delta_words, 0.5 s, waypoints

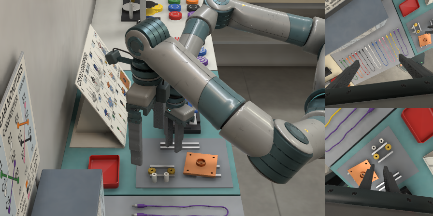R 47 1097 1343, 1 100 0, -69 1 72, 29. L -24 767 955, 0 100 0, 34 0 94, 128. Base. Camera 1979, 1 58 82, 100 -1 0

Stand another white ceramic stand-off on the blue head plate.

R left 22 down 37 near 63 ccw 13 L right 0 B500500500
